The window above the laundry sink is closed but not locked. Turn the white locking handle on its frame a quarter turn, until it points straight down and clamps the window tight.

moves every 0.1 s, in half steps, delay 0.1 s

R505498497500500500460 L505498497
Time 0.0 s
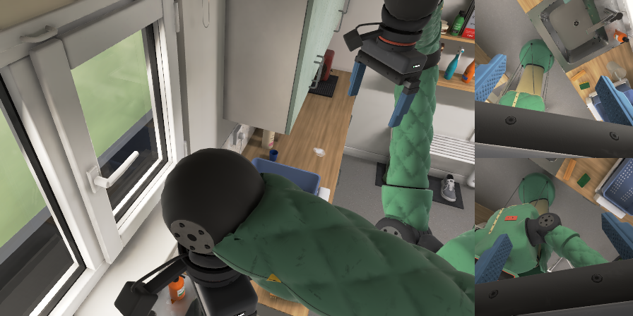C541 R571589394500600500459500591110e637595483 L497609298500600500459500591110e612591258

R494504496504498503460e470502504
R477516498509496509460e445508512
R455530500514492515460e418516519
R434542502519488520480e414518516
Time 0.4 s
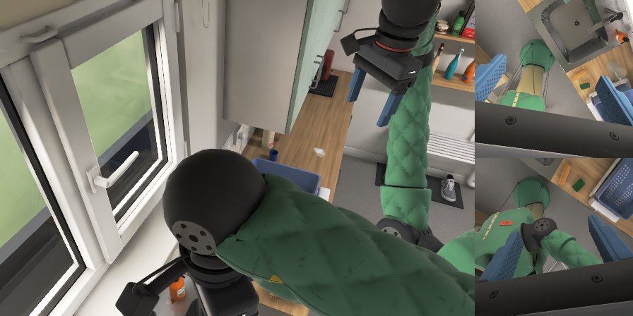C541 R565593394494600506456492589062e628597485 L497609298500600500459500591110e611591258

R423548503521488523500
R420550502524486526500
R424548500525486528500
R428546498525486528500
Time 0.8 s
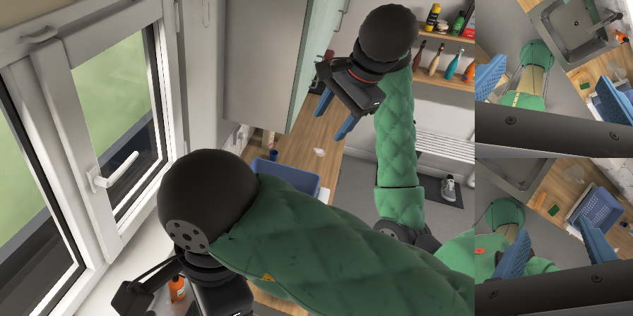C541 R546604395475595521451469582060e617599486 L496609298500600500459500591110e612591258

R426544499524486526500e462502495
R423544503524486526500e462502495
R421544504522488527500e460504496 L503498501
R417544504522486527500e458504497
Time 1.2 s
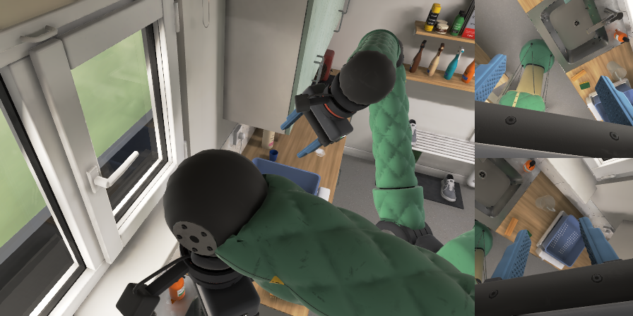C541 R529614395455583533452447570060e611599485 L497608298500600500459500591110e612591258

R417542504524486526500
R417542504524486526500
R422538501524486526500
R424536500524486526500
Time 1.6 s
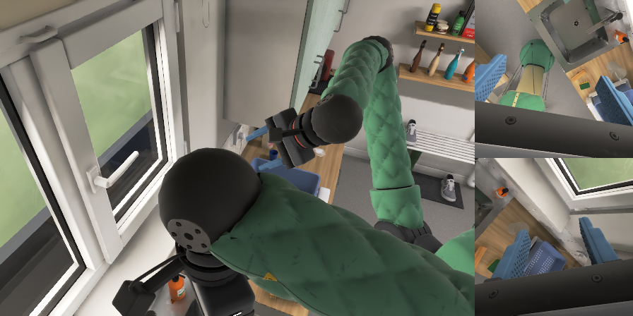C541 R510624396438567541457428554060e604600485 L496609298500600500459500591110e612591258

R420536502524486526500
R421534504522486527500
R418534506522486527500
R415532509524486526500e448512490
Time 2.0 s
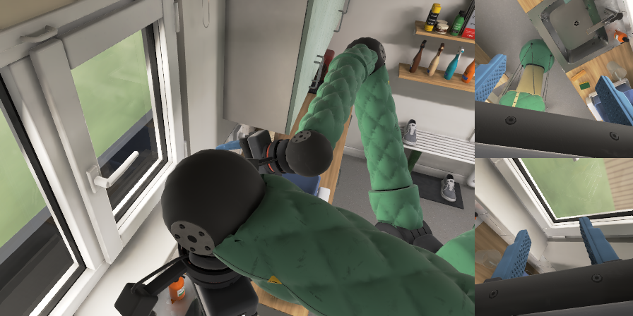C541 R492632397423546543468412536060e597601483 L497609298500600500459500591110e612591258

R415528509524486526500e445514489
R415528509524486526500e445514489
R418522510524486526500e447512489
R417518513524486526500e445516489
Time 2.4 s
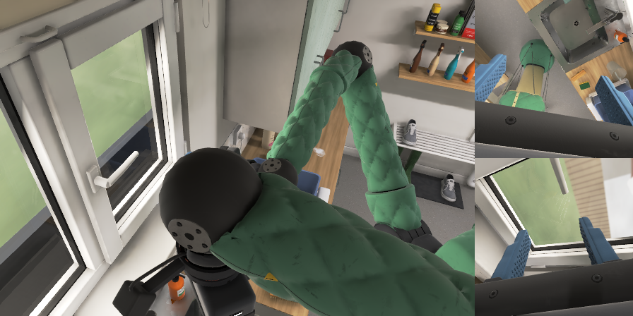C541 R473639399412523541482403517060e588604482 L496609299500600500459500591110e612591258

R424512514522488525500e449518492
R436506515518488522500e454518494
R451498514515490517500e470504486
R465496511511494512500e478494480
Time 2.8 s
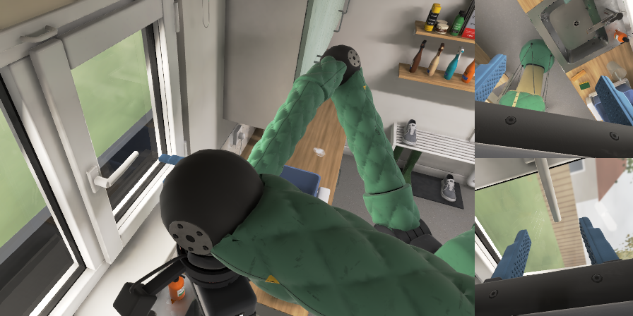C541 R457641402407504536497400503060e582606481 L496609298500600500459500591110e613591258

R483494506506496508500e482496482
Re482502491
hold
hold
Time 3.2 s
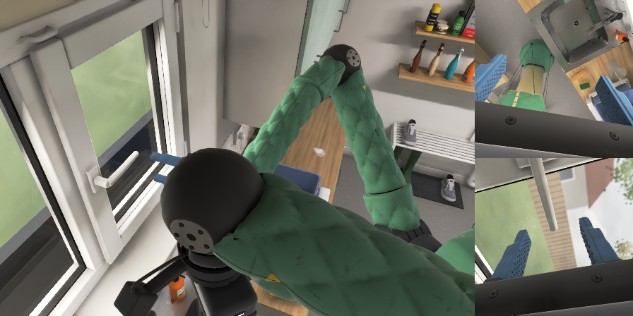C541 R455641403406500534500400500060e582605480 L497609298500600500459500591110e613591257

hold
hold
R504496498
R507494496
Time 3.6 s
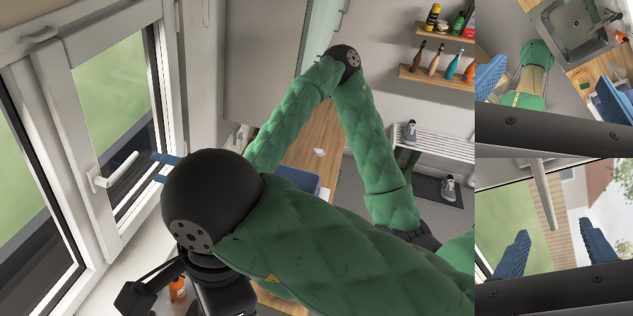C541 R455641403406500534500400500060e582605480 L496609298500600500459500591110e612591258

hold
R508492498
R506494499
hold
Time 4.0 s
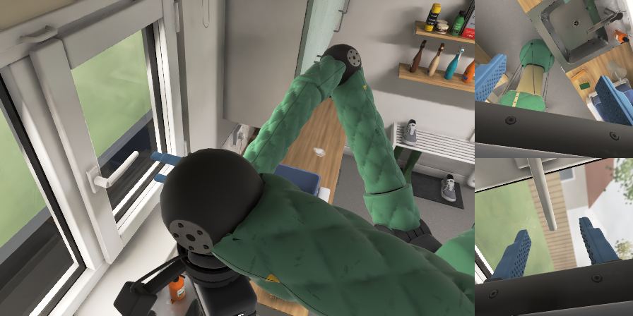C541 R455640402406500534500400500060e583605480 L497609298500600500459500591110e612591258

R502498499500500500482
R490500507
R477504516
R455506527
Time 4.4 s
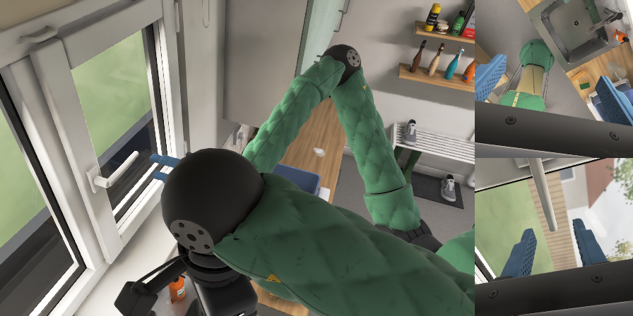C541 R453641404406500534500400500042e582605480 L497609298500600500459500591110e612591258

R438506536500498500500e457528504
R434504533e455530505
R444500526
R461496515501498502500
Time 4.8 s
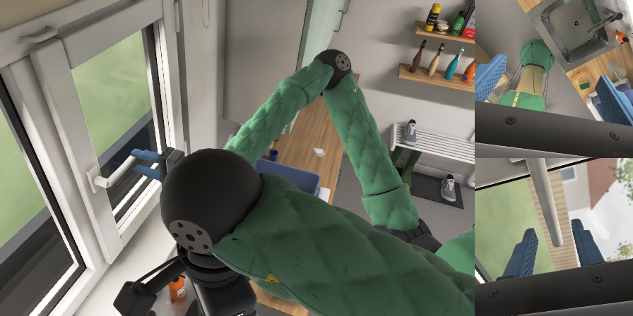C541 R439643411406500533500400500042e577610482 L496609298500600500459500591110e612591258

R475494508
R490494503
hold
R504496500
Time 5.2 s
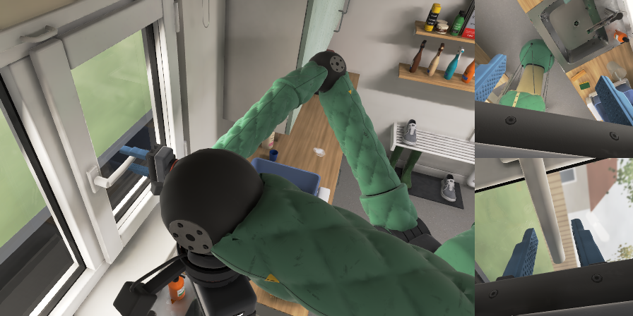C541 R434643413405499533501400500042e574611481 L497609298500600500459500591110e613591257

R503496501500500500460
R503496501500500500460
R504498498500500500460
R504496498500500500477
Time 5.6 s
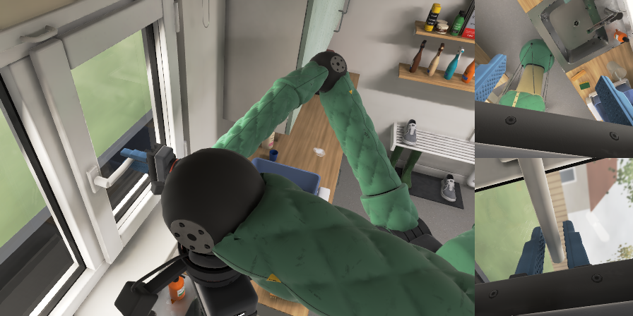C541 R434643413405500533500400500017e574611481 L497609298500600500459500591110e612591258

hold
hold
hold
hold
R494506501492500502500
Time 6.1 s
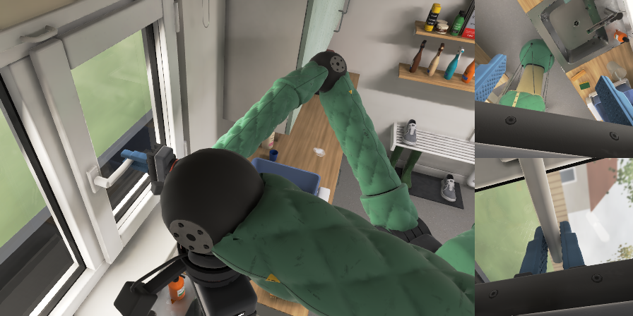C541 R434643413405500533500400500017e574611481 L497609298500600500459500591110e613591258

R486518503485500505500
R480536501471500510500
R477556498462500510500e440564519
R475562495459498512500
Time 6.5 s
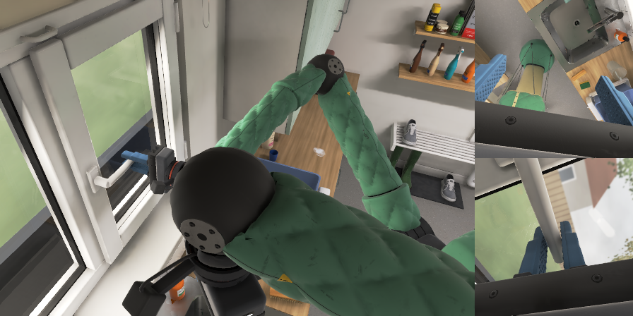C541 R433645413406498533506401512018e571614483 L499608298500600500459500591110e612591258

R473558491461498511500
R474552488460498509500
R474550484462500508500
R472546480464500509500
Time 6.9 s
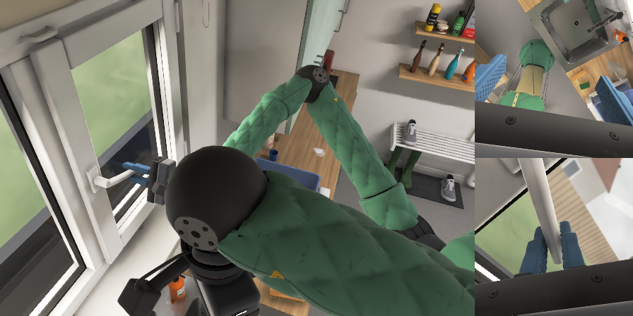C541 R432654410406498533517411543017e561628487 L497609299500600500459500591110e609593259

R473544478464498509500
R471540474466498508500e458538497
R472538471466498508500
R472536467466496508500
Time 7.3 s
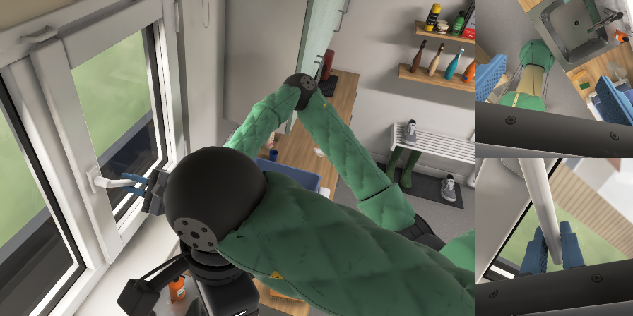C541 R431659407406498534525429565017e553635487 L497608299500600500459500591110e610592258

R473532464466496508500
R474530462468498507500
R475526459468498507500 L502498495
R477522454468496507500
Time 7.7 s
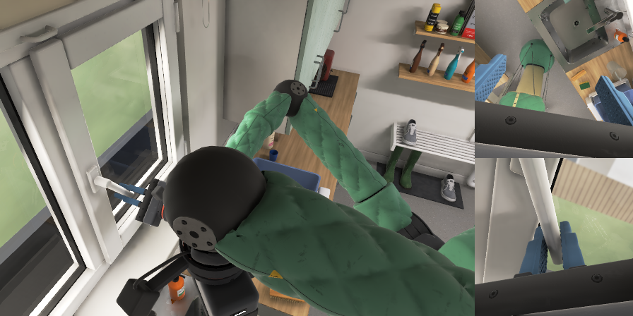C541 R429664401406498534531452582017e547639484 L497608299500600500459500591110e610592258

R477520451469496509500e464520478
R479514450471496508500e466518477
R480510447471496508500e468516476
R482506446469496509500
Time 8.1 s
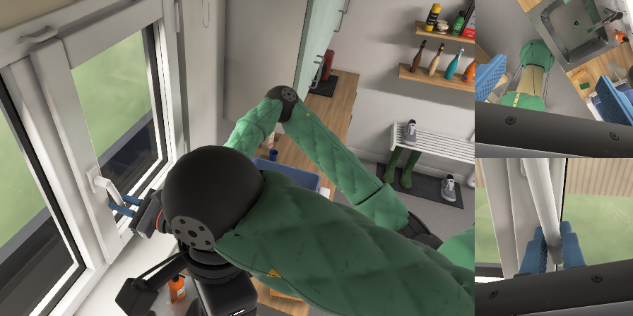C541 R426666395406499535534478591018e541642480 L497609299500600500459500591110e611592257

R484502445469496509500
R486498451477496507500
R490496458485496505500
R492496462492494502500
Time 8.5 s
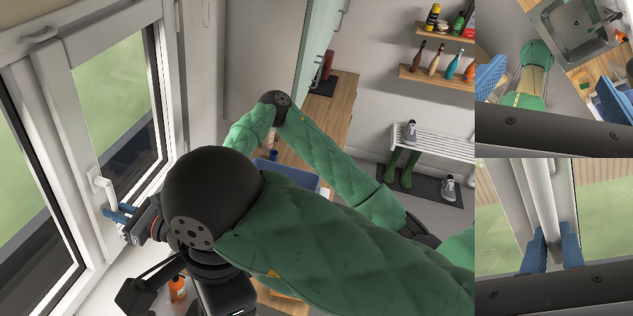C541 R425667391407499536536499593017e537643476 L497608300500600500459500591110e611592257

R490496458
hold
hold
R497496477500494500515 L500502487
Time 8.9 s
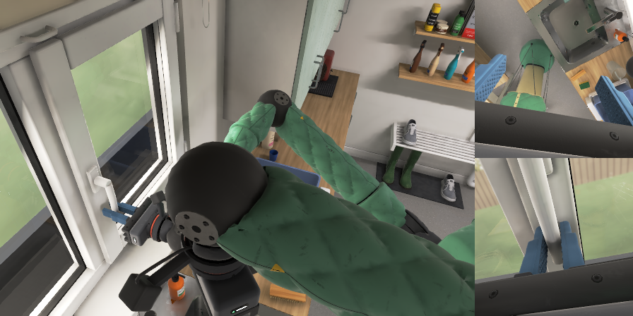C541 R425667391407500536536500593017e537642475 L497608300500600499459500591110e611592256

R501496493500492500523
R504496503500496500500
R513494516500498500507
R530494512e505518518 L514490529
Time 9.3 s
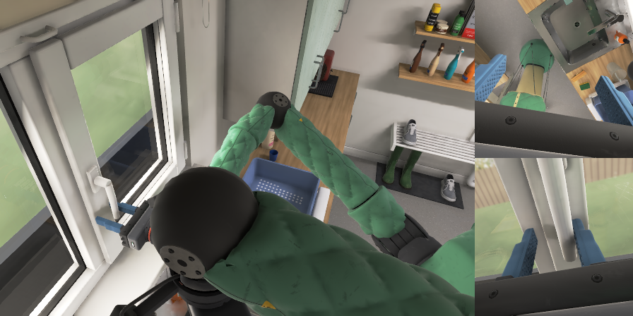C541 R424667387406500533533499594050e539644478 L495609295500600500459500591110e612591256

R553492511498500501525e503516514 L514490524
R579494496 L513492516
R594494473500500500529
R600496454
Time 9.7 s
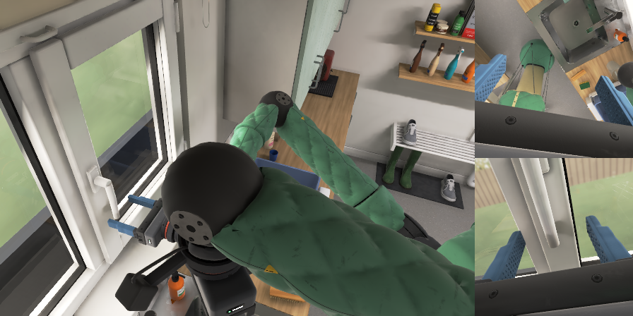C541 R438667389406500533533500594096e542645483 L497608301500600499459501591110e613591258

R595496445501500502514e492484479
R578498450e488490481
R565500465 L502500495
R552498483e503474483 L504498507
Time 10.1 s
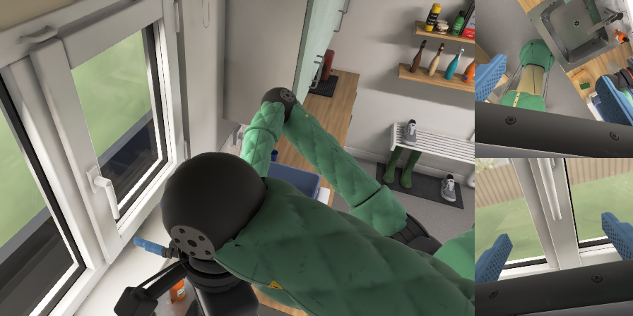C541 R455666379406499533533500594110e542641480 L496609296500600500459500591110e612591257

R542498494e508464480
R524494499500500500500e502472481
R513494498
hold
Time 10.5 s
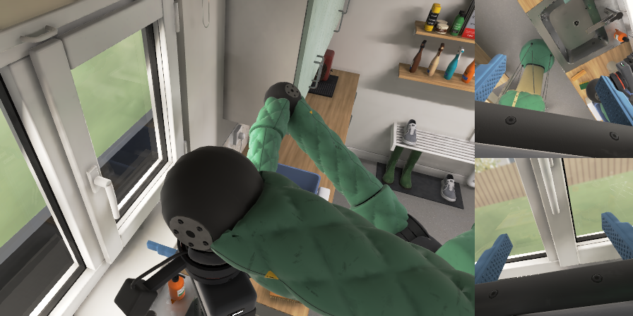C541 R461666379406500533533500594110e545636479 L497608299500600499459501591110e613591258

hold
hold
hold
R505496497
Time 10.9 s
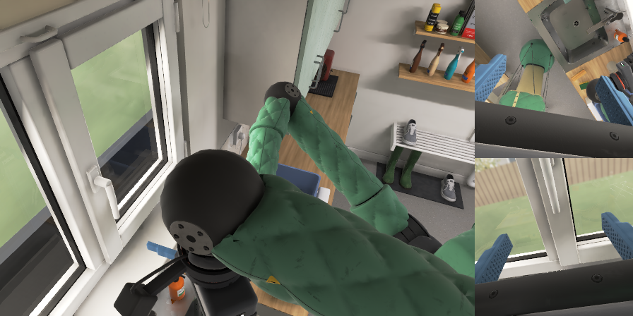C541 R460667378406500533533500594110e545635478 L496609298500600500459500591110e612591257

R505496497
hold
L506496499
hold
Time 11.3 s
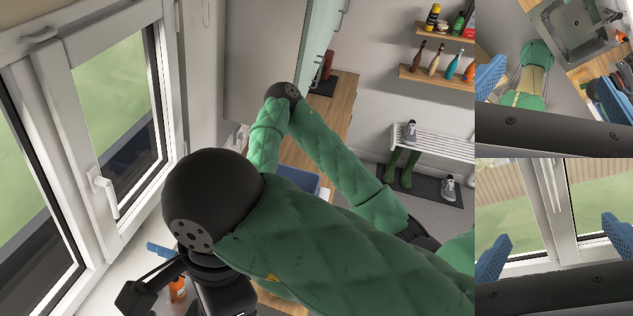C541 R460667378406500533533500594110e545635478 L497608299500600500459500591110e613591257

hold
hold
hold
hold
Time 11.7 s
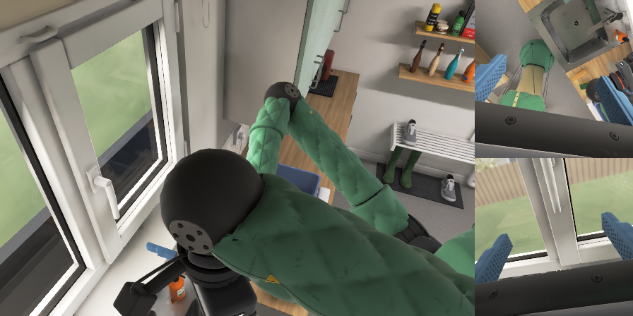C541 R460667378406500533533500594110e544635478 L496609298500600500459500591110e612591257

hold
hold
hold
hold
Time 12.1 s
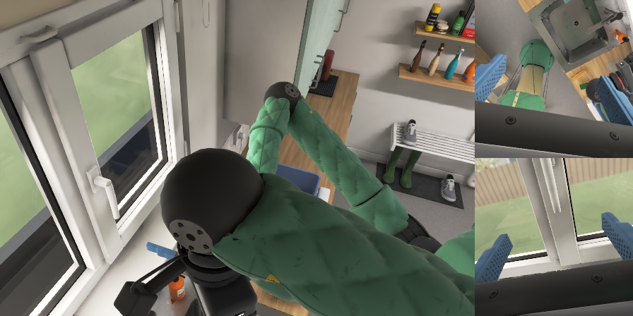C541 R460667378406500533533500594110e545635478 L497609298500600500459500591110e613591257

hold
hold
L505498497
hold
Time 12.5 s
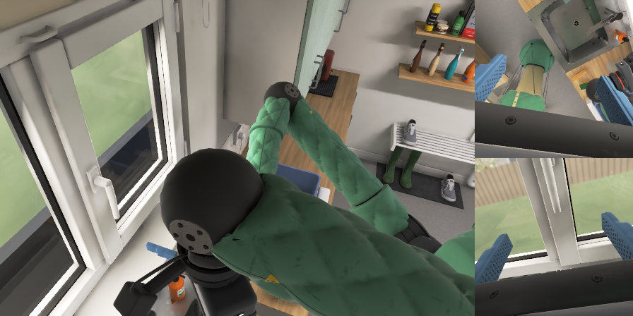C541 R460667378406500533533500594110e544635478 L496609298500600500459500591110e612591257

hold
hold
hold
hold
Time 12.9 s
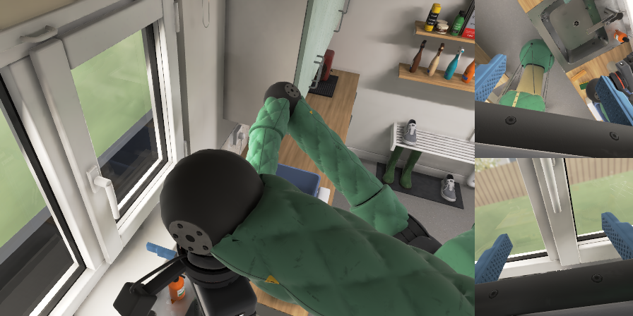C541 R460667378406500533533500594110e544635478 L496609298500600500459500591110e613591257

done
